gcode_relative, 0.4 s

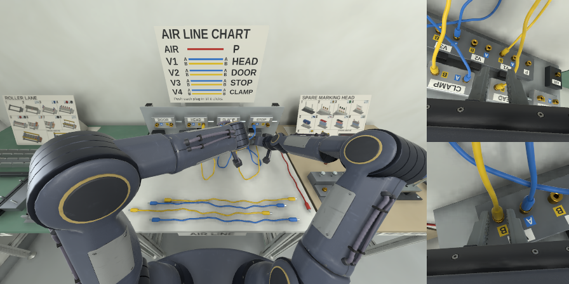R 648 -252 79, 73 17 -66, 1 97 26, 25. L 508 -25 209, 67 18 -72, -36 93 -9, 25. Base. Camera 55 -2 625, 74 -1 -67, -1 -100 0

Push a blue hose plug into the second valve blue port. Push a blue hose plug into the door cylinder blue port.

T1 G91 G1 X-11.7 Y-2.5 Z9.9 A0.0 B0.0 C0.0 S24.9
T2 G91 G1 X-7.8 Y13.4 Z-3.5 A0.1 B0.4 C2.9 S24.9
M100 (base) 0.4 0.0 0.0
